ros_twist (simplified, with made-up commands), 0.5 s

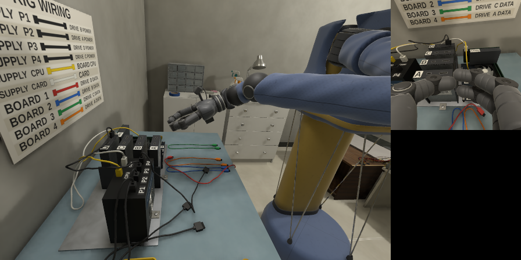R 206 -936 983, 10 -88 -46, -99 -3 -15, 0, tips 0 -11 157, 15 5 160, -15 12 160. Base. Camera 787 -902 1231, -91 9 -41, 7 100 7

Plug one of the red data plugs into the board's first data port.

twist: {linear: {x: 0.000, y: 0.001, z: 0.001}, angular: {x: -0.01, y: 0.00, z: 0.00}}
gripper: {position: 0.128}
thumb: {thumb_x: 0.000, thumb_y: -0.147, thumb_z: 0.042}
index: {index_x: 0.000, index_y: 0.145, index_z: 0.044}
middle: {middle_x: 0.000, middle_y: 0.135, middle_z: 0.042}
cmd_vel: {linear: {x: 0.000, y: 0.000}, angular: {z: 0.000}}
